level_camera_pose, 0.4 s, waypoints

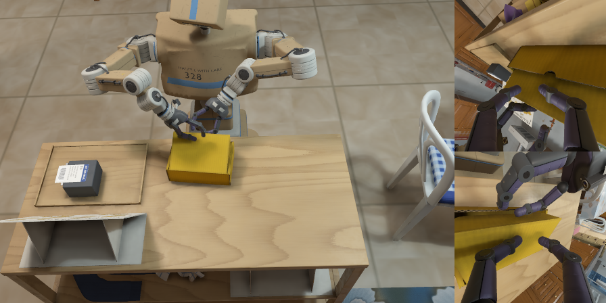R -154 1167 921, 61 79 -6, 79 -61 -7, 27, tips 0 -22 146, 0 21 147. L -157 1205 975, -65 57 -49, 76 47 -46, 29, tips 0 22 146, 0 -23 146. Base. Camera 2163, -3 81 59, 100 4 0
R461792480561579494579439493027t500500500i500500500 L461801494435557451576547454029t500500500i500500500 B500500500

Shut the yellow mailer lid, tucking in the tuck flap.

R462797483561579495579439493029t500497501 L461803499434557451575547454032t500503501 B500499500
